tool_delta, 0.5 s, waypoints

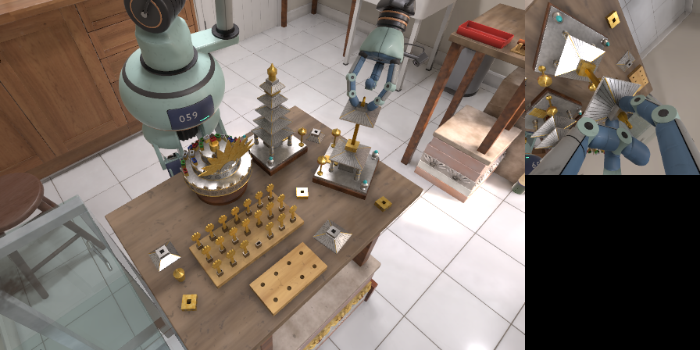R 210 435 579, -29 80 -53, -37 -60 -70, 28, tips 0 29 102, 16 8 148, -17 9 148. Base. Camera 655, -2 76 65, 100 3 0

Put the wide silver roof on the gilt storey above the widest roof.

R501456559501500501486t500500500i487497495m513498495 B500500500
